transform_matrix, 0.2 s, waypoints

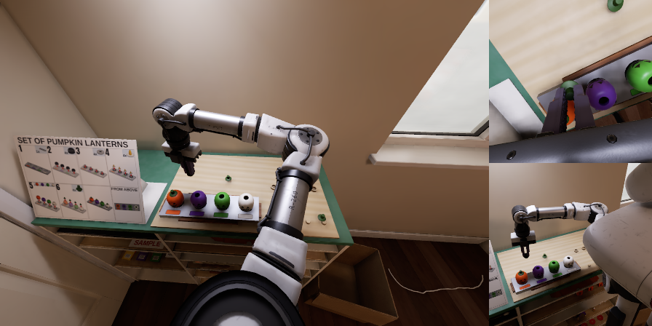R 693 154 1018, 2 -1 -100, -38 -92 0, 11. Base. Camera 252 -8 1449, 73 -7 -68, -9 -100 0
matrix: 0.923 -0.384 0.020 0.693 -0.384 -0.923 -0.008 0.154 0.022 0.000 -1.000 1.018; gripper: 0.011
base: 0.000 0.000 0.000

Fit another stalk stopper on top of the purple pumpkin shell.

matrix: 0.923 -0.385 0.003 0.645 -0.385 -0.923 -0.006 0.137 0.005 0.004 -1.000 1.013; gripper: 0.006
